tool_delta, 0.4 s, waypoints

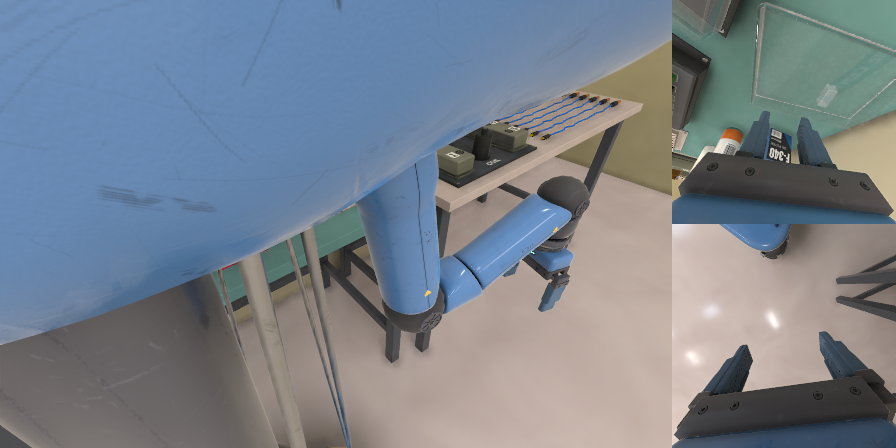R 370 567 508, 0 100 0, -32 0 95, 94. L -692 464 828, 16 92 36, -91 0 41, 40. Base. Camera 614, -4 60 80, 100 6 0

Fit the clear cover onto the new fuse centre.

R499501500500500500500 L499500501 B486559469
